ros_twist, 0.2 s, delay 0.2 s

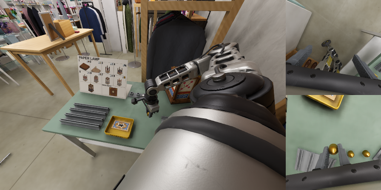R 277 -340 83, 1 0 -100, 91 -42 0, 24. L 240 400 331, 0 0 -100, 79 -62 0, 110. Base. Head -50 45. Camera 92 -62 573, 46 -54 -71, -77 -64 0

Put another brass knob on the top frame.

right_twist: {linear: {x: -0.030, y: -0.179, z: 0.202}, angular: {x: 0.01, y: -0.02, z: 1.10}}
right_gripper: {position: 0.001}
left_twist: {linear: {x: 0.000, y: 0.000, z: 0.000}, angular: {x: 0.00, y: 0.00, z: 0.00}}
left_gripper: {position: 0.110}
cmd_vel: {linear: {x: 0.000, y: 0.000}, angular: {z: 0.00}}
head: {pan: 0.00, tilt: 0.00}
